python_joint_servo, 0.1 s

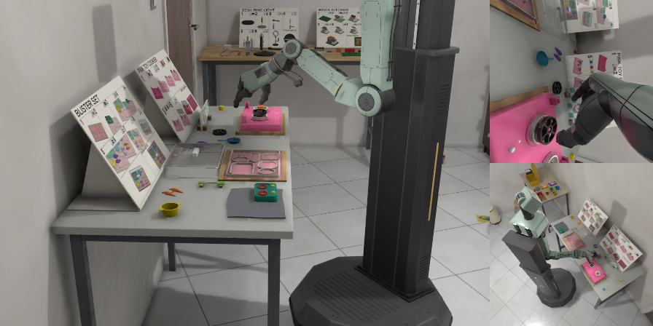R joints 77 -9 126 23 -72 -79, 246 -427 107, -10 -59 -80, 99 -15 -1, 55, tips 19 6 148, 19 106 150, 8 53 89, -13 48 80. Torso joints 679. Base. Camera 1319 1229 601, -50 -79 -35, -84 54 -1
arm.servo_j([1.348, -0.162, 2.192, 0.410, -1.253, -1.387])
arm.gripper.move(0.055)
arm.move_thumb(0.019, 0.006, 0.148)
arm.move_index(0.019, 0.106, 0.150)
arm.move_middle(0.008, 0.053, 0.089)
arm.move_ring(-0.013, 0.048, 0.080)
torso.move(0.679)
base.move(0.000, 0.000, 0.000)

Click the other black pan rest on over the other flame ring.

arm.servo_j([1.225, -0.106, 2.146, 0.322, -1.222, -1.276])
arm.move_index(0.019, 0.107, 0.151)
